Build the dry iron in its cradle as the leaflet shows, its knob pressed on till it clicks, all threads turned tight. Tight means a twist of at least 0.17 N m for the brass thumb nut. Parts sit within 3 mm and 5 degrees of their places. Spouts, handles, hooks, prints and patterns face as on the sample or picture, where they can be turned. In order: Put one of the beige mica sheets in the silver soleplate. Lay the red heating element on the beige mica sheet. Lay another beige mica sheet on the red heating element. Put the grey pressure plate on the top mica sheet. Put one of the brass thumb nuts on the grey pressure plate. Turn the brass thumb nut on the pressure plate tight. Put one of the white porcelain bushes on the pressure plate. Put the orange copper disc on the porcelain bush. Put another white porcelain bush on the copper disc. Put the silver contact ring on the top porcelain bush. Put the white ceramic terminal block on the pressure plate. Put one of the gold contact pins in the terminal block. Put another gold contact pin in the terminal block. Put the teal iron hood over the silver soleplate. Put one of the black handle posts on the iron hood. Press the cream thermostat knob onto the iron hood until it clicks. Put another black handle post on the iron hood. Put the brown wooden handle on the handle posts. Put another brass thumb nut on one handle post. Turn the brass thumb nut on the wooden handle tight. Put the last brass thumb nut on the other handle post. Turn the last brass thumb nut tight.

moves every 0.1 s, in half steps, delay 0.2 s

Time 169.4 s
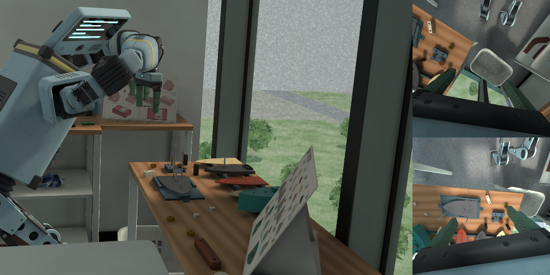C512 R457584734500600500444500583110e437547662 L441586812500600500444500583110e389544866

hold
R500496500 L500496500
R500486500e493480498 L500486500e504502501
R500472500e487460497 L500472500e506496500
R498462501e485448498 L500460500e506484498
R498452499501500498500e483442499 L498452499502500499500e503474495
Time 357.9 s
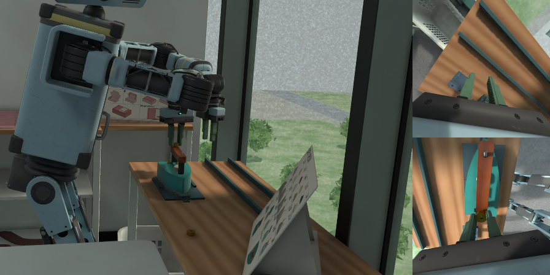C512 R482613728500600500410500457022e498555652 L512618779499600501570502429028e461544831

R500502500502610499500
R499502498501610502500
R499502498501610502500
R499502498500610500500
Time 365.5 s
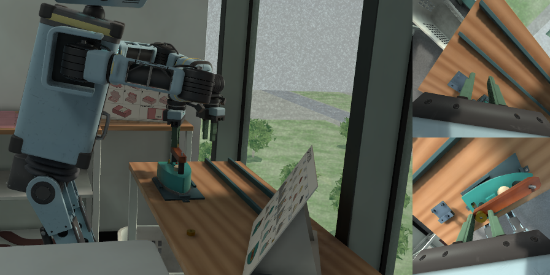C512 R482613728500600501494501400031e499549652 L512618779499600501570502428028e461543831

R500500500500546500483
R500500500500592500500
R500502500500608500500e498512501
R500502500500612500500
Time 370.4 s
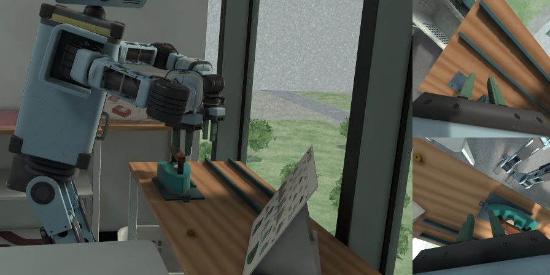C512 R491608675500600500415500553032e483554601 L512618779499600501570502429028e461544832

R516524396498468501500
R517526398498468501500
R517528400500468500500
R516534402499466498500
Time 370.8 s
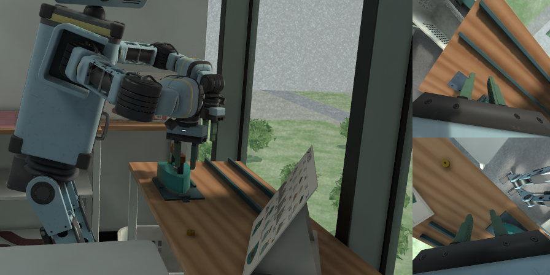C512 R495613652500600500405500531038e466550583 L512618779499600501570501428028e461544832

R516538402499466498500
R515544404500466500500
R516550408498466501500
R514562417498466501500
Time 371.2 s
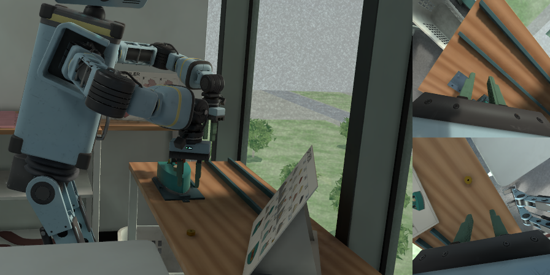C512 R498620631500600500400500506038e451547573 L512618779499600501570501429028e461544832

R512568430500468500500
R506562457499474498500
R503550481499484498500
R501526496500492500500
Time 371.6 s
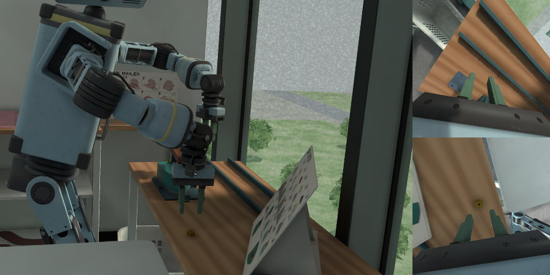C512 R501634614499600500402499482038e445547571 L512618779499600501570502429028e461544832

R500508500
hold
hold
R502518501e512502505
R507536502
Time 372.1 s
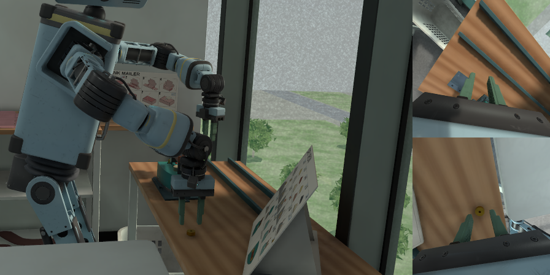C512 R501639613500600500403500476038e446549571 L512618779499600501570501429028e461544832

R507536502
R501528502
R500516500
hold
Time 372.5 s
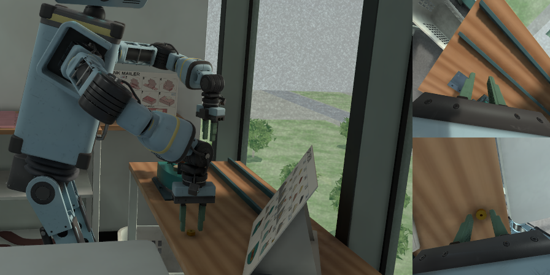C512 R502645613499600500403500476038e449550573 L512618779499600501570502429028e461544832

hold
R498500501500500500476
hold
R500500500
